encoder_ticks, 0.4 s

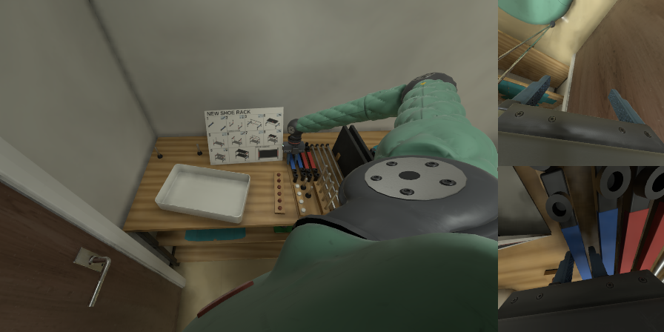R joints 59 78 -100 88 96 -60 -139, 531 -684 832, -21 15 -97, -58 -81 0, 29. L joints -57 34 -15 122 -18 -34 37, 155 298 697, 49 -6 -87, 21 98 5, 110. Torso joints 897. Base. Head -38 50. Camera 114 -52 1652, 51 -40 -77, -62 -79 0
2715,2931,914,3046,3144,1363,471,29,1403,2435,1877,3431,1846,1660,2473,110,897,0,0,2048,1613,2615

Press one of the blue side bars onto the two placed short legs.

2715,2929,915,3044,3145,1363,469,0,1404,2435,1877,3431,1846,1660,2473,110,897,0,0,2048,1615,2614
